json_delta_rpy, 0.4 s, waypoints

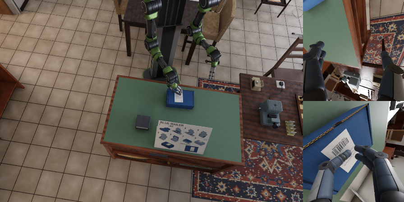R 513 -8 108, 44 57 -69, 41 56 72, 6, tips 0 -13 146, 12 10 147, -12 10 147. L 390 331 173, 41 -1 -91, -75 57 -34, 126, tips 0 75 145, 12 -74 147, -12 -74 146. Base. Camera 1313 -505 1797, -41 12 -90, 19 98 5

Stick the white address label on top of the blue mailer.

{"right": {"position": {"x": -5.6, "y": 1.5, "z": -23.3}, "rotation": {"roll": 0.0, "pitch": 0.6, "yaw": 0.1}, "thumb": {"thumb_x": 0.0, "thumb_y": 0.6, "thumb_z": -0.8}, "index": {"index_x": 0.0, "index_y": 0.3, "index_z": 0.1}, "middle": {"middle_x": 0.0, "middle_y": 0.3, "middle_z": 0.1}}, "left": {"position": {"x": -0.2, "y": -0.4, "z": 0.0}, "index": {"index_x": 0.0, "index_y": -0.2, "index_z": -0.5}}}
